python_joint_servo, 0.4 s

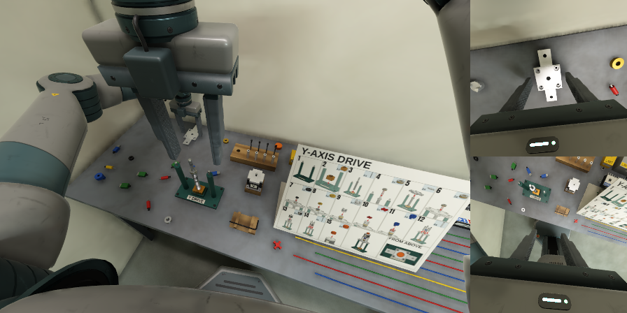R joints 119 -1 -71 113 -57 94 -60, 304 103 1187, 0 0 -100, 0 -100 0, 60. L joints 87 34 -106 65 -85 73 -159, 742 324 809, 0 0 -100, -16 -99 0, 85. Torso joints 676. Base. Head 9 50. Camera 132 14 1397, 63 10 -77, 15 -99 0
right.servo_j([2.075, -0.015, -1.245, 1.970, -0.989, 1.640, -1.051])
right.gripper.move(0.060)
left.servo_j([1.522, 0.597, -1.846, 1.126, -1.479, 1.281, -2.780])
left.gripper.move(0.085)
torso.move(0.676)
base.move(0.000, 0.000, 0.000)
head.move(0.151, 0.872)

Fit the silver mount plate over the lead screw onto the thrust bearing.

left.servo_j([1.498, 0.591, -1.847, 1.109, -1.488, 1.260, -2.786])
head.move(0.151, 0.870)
